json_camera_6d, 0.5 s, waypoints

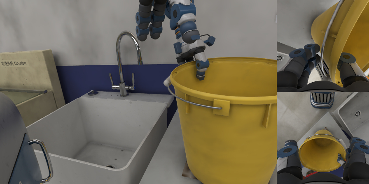R 47 -110 333, 10 94 34, -37 -28 89, 115, tips 0 -72 116, 15 70 117, -15 70 117. L 171 -54 560, 23 97 -6, 26 -13 -96, 10, tips 0 17 116, 15 -15 117, -15 -16 117. Camera 1243, -11 -93 -34
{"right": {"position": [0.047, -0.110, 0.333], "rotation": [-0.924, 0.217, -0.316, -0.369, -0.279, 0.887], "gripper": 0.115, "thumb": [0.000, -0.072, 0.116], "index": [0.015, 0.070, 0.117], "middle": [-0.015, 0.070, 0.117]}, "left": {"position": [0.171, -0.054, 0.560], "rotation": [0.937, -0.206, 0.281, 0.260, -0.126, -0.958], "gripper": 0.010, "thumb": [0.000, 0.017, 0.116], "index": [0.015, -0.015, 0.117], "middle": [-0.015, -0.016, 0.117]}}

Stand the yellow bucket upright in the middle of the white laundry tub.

{"right": {"position": [0.046, -0.110, 0.333], "rotation": [-0.924, 0.218, -0.315, -0.369, -0.279, 0.887], "gripper": 0.115, "thumb": [0.000, -0.072, 0.116], "index": [0.015, 0.070, 0.117], "middle": [-0.015, 0.070, 0.117]}, "left": {"position": [0.165, -0.104, 0.542], "rotation": [0.937, -0.204, 0.284, 0.259, -0.139, -0.956], "gripper": 0.000, "thumb": [0.000, 0.001, 0.105], "index": [0.015, -0.004, 0.110], "middle": [-0.015, -0.005, 0.111]}}
